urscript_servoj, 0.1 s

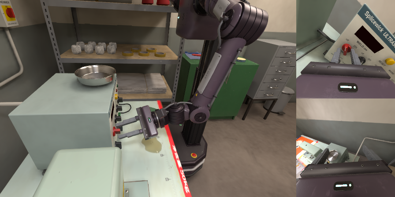R joints 131 32 -87 120 -58 -16 -22, 488 72 633, 75 53 -40, 54 -84 -11, 110. L joints 40 76 -117 80 62 -14 -53, 464 542 135, 96 13 -24, 24 -81 54, 31. Torso joints 815. Camera 427 937 503, -11 -85 -51, -99 11 5
servoj([2.2812, 0.5604, -1.5142, 2.0895, -1.0188, -0.2718, -0.3845]) # right
rq_move(0) # right
servoj([0.6945, 1.3301, -2.0368, 1.3913, 1.0904, -0.2405, -0.9316]) # left
rq_move(182) # left
set_torso([0.815])

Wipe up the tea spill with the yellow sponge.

servoj([2.2818, 0.5605, -1.5137, 2.0904, -1.0195, -0.2718, -0.3834]) # right
servoj([0.6773, 1.3534, -2.0427, 1.4265, 1.1198, -0.2387, -0.9515]) # left
